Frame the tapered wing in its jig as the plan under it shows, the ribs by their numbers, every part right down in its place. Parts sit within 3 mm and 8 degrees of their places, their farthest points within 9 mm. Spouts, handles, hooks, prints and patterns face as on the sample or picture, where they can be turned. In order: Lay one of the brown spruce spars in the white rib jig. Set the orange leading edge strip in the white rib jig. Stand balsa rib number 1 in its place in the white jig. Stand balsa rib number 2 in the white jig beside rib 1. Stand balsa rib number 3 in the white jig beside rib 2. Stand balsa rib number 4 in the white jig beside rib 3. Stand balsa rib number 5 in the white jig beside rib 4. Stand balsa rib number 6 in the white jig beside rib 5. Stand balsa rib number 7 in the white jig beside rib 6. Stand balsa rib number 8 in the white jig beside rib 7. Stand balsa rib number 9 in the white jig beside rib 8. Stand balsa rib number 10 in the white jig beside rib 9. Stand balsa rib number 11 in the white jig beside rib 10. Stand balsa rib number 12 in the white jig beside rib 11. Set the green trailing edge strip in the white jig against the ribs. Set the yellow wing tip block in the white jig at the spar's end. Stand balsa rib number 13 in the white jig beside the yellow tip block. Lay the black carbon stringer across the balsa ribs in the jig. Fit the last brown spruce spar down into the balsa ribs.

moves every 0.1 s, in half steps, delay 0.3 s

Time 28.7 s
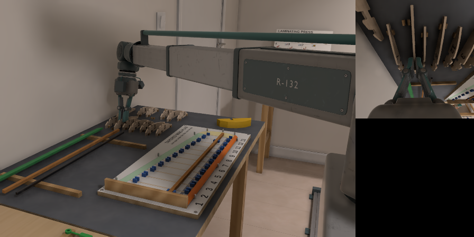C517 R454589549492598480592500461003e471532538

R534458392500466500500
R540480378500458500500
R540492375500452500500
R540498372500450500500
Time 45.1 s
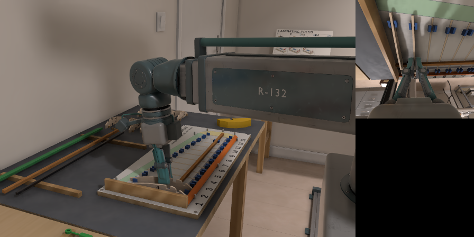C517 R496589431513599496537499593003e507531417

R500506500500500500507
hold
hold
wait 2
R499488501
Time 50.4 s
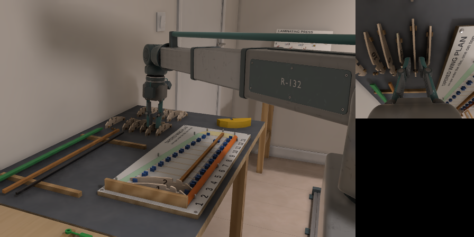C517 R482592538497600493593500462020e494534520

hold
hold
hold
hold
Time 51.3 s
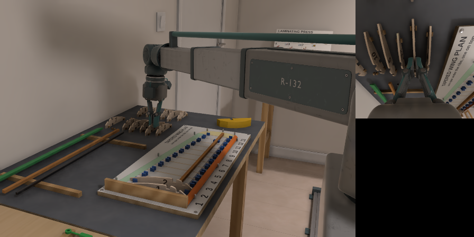C517 R482591538497600494593500462003e494533520

R511428442500482500500
R514444420500470500500
R517468408500460500500
R517486403500454500500
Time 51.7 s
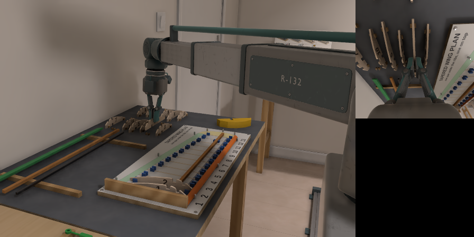C517 R482583536497600493593500465003e495525516

R516494404500452500500
R516498404500450500500
R517498406499450499500
R517500406499450499500
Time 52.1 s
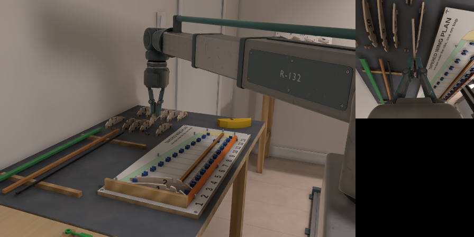C517 R485578522499600493599500485003e497521502

R517500406497450500500
R516500404499450501500
R519500404499450501500
R519500404500452500500
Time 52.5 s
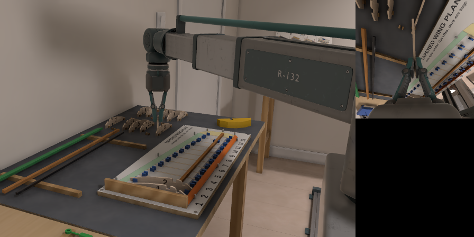C517 R487578507501600493599500512003e500521488

R517500403500452500500
R516500404500452500500
R517500406500450500500
R517500406499450499500
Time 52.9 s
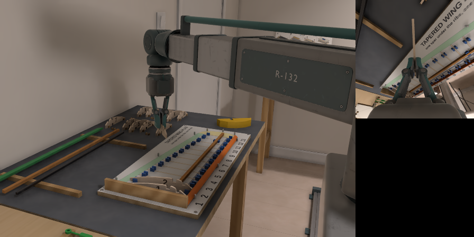C517 R490578492502600493592500538003e502521473

R517500406499450499500
R517500406500450500500
R516500404500450500500
R516500404500452500500
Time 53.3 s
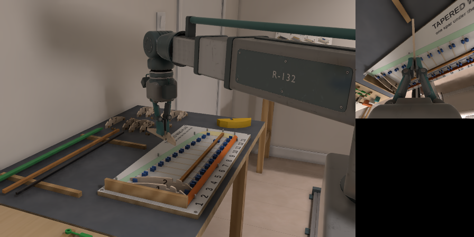C517 R493578477504600494579500562003e505521458

R517500403500452500500
R519502398499452501500
R520506394499458501500
R520512386497468500500
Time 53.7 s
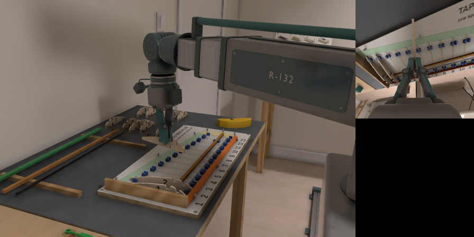C517 R495578462506600496559500580003e508521443

R517524403499480499500
R511534434
R505534468500496500500
R502524490
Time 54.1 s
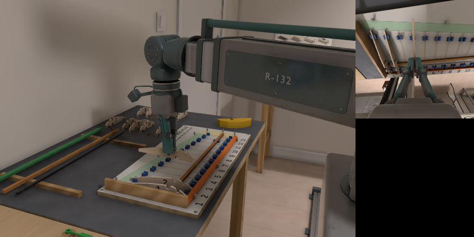C517 R498579445506600497540500591003e512523426

hold
hold
hold
R500510500499500501500
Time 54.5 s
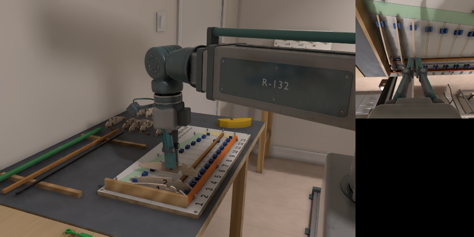C517 R499583439507600497538500593003e513526423

R501516499499500504500
R501524499
R503526500
R501524501
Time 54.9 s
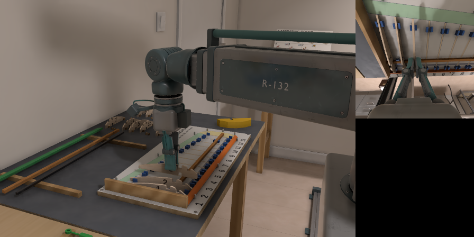C517 R499585439506600496538501593003e513527423

R501522501
R500516500
hold
hold
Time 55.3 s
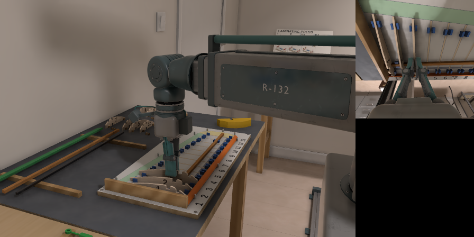C517 R499588439505600496538502593003e514530423

hold
R500508500499500499510
R500508500499500499507
hold
hold
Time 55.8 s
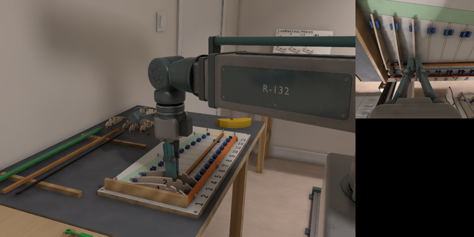C517 R499589439504600497538501593003e514530423

R500486500
R499466501
R498450521500502500507
R499444554500506500500
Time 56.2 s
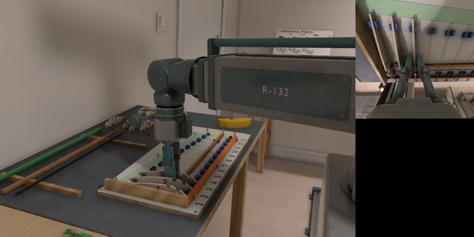C517 R499589439505600496538502593013e514531423

R500452589500516500500
R499468617500528500500
R499484632503540500500
R499494637503546500500
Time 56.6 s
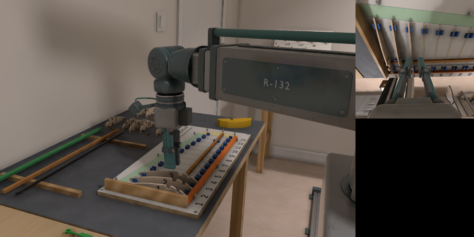C517 R499581445505600496540502591020e513525429

R498498639503550500500
R498500639503550500500
R499500637503552500500
R498500636503550500500
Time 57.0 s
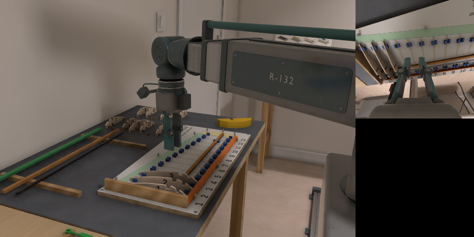C517 R499579466504600496560501580020e511523448

R498500636503550500500
R498500636503550500500
R499500637503552500500
R499500637503552500500
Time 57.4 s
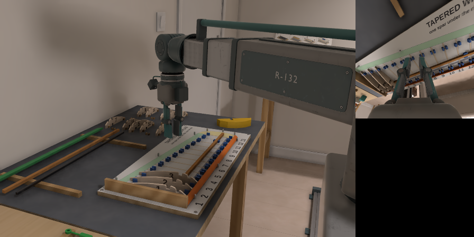C517 R499579488502600496580501560020e510523469

R499500637503552500500
R498500636503550500500
R498500636503550500500
R499500637504550499500
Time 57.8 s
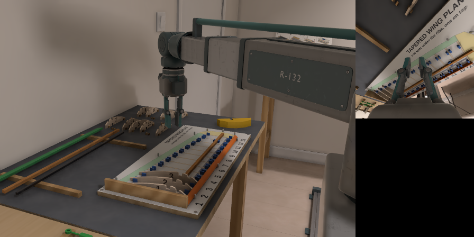C517 R498579509501600496593500536020e509523489

R499500637504552499500
R499500637503552500500
R498500636503550500500
R499500637503550500500
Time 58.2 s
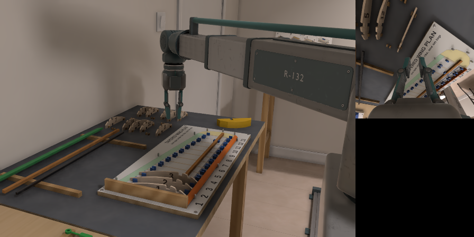C517 R498579531501600498600499509020e508523509

R498500639503548500500
R498502641503546500500
R498506641503540500500
R499514640503528500500
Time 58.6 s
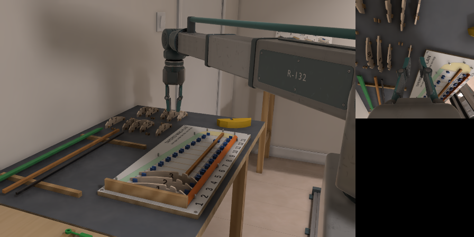C517 R498579552500600499598500481020e507523530

R498524613503516500500
R499536574
R499536534
R501526510
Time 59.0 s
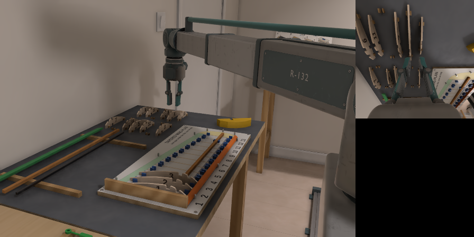C517 R497581574500600500593500464020e506524551

hold
R500504500500500500500
hold
hold
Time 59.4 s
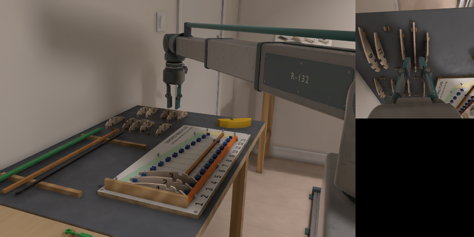C517 R497586578500600500593500463020e506528555

R500514500
R501528501
R503536500
R503534500
hold
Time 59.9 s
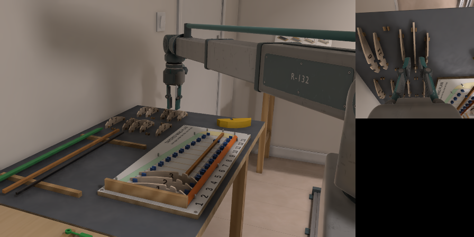C517 R497587578500600500593500463020e506530555

hold
R500504500
R500502500500500500480
hold
